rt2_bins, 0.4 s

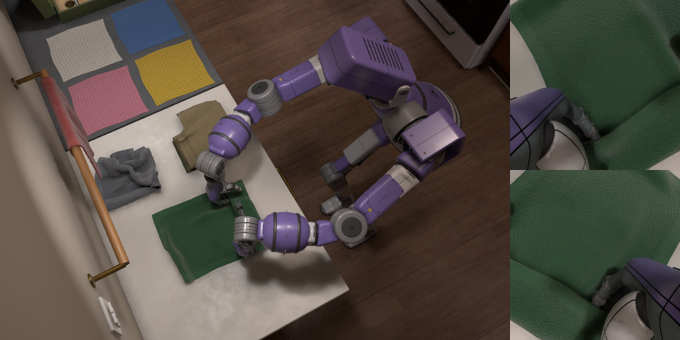R 581 -59 843, -66 9 -74, 75 0 -67, 38, tips 15 21 124, 22 74 125, 4 74 125, -13 76 122. L 582 111 843, -66 -9 -74, -75 0 67, 38, tips 15 -20 125, 21 -71 126, 4 -74 126, -13 -76 123. Base. Camera 823 574 2415, -20 -39 -90, -89 46 0

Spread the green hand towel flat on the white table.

0 133 128 131 128 124 128 134 128 132 128 128 125 128 128 126 128 128 128 128 133 128 132 128 124 128 134 128 125 128 129 126 129 128 129 128 128 128 128 128 128 128
